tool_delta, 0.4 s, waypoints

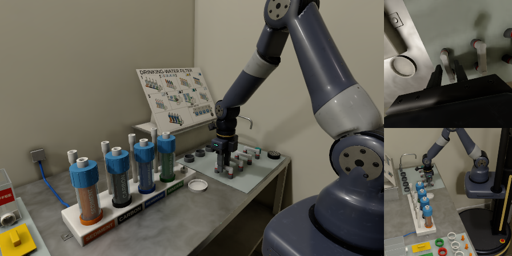R 124 383 712, 0 100 0, 67 0 74, 32. Base. Camera 418, 0 31 95, 100 -1 0

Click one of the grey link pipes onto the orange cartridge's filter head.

R500500499500500500468 B500500500
